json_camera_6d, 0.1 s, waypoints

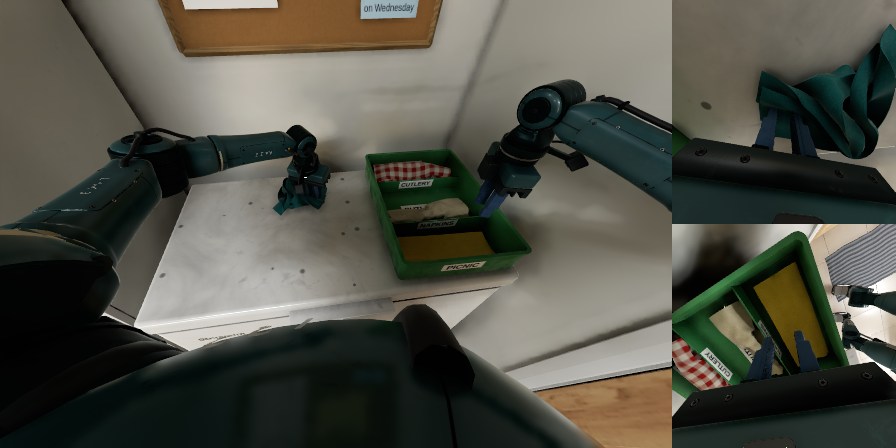R 322 -41 506, 1 66 76, -14 75 -65, 30. L -69 -97 740, 8 48 87, -93 -27 23, 20. Base. Camera 510, 0 -66 -75
{"right": {"position": [0.322, -0.041, 0.506], "rotation": [0.991, 0.098, -0.095, -0.136, 0.749, -0.649], "gripper": 0.030}, "left": {"position": [-0.069, -0.097, 0.740], "rotation": [-0.349, 0.834, -0.427, -0.934, -0.272, 0.231], "gripper": 0.020}, "base": [0.000, 0.000, 0.000]}

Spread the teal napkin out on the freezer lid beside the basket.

{"right": {"position": [0.322, -0.041, 0.506], "rotation": [0.991, 0.098, -0.095, -0.136, 0.748, -0.649], "gripper": 0.030}, "left": {"position": [-0.062, -0.080, 0.731], "rotation": [-0.424, 0.795, -0.434, -0.902, -0.328, 0.280], "gripper": 0.020}, "base": [0.000, 0.000, 0.001]}
